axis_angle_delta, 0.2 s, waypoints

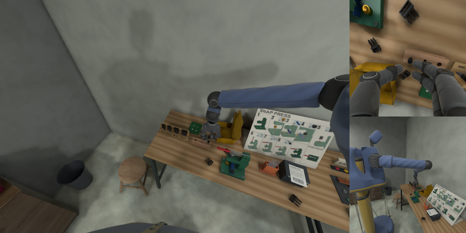R 749 -117 95, 12 -11 -99, 1 99 -11, 22, tips 0 -23 177, 15 21 178, -15 22 178. Base. Camera 138 12 877, 69 15 -70, 20 -98 0

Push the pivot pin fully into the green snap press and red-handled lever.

position: 0.0 0.0 -0.9; gripper: 2.2; thumb: 0.0 0.0 0.0; index: 0.0 0.0 0.0; middle: 0.0 0.0 0.0
base: 0.0 0.0 0.0
